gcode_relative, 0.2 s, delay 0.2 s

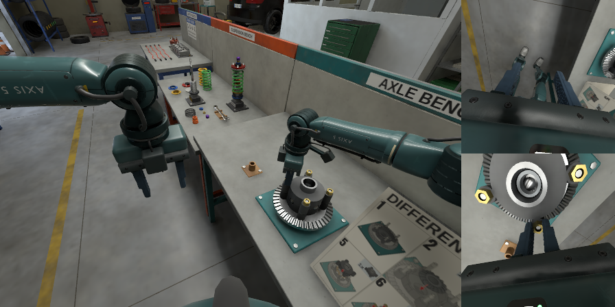R 561 -184 141, 0 0 -100, -95 32 0, 16. L 385 133 310, 0 0 -100, 36 -93 0, 58. Base. Camera 114 0 620, 77 0 -64, 0 -100 0

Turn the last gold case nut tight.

T1 G91 G1 X0.4 Y0.1 Z-0.1 A0.1 B-0.4 C-24.9 S0.2
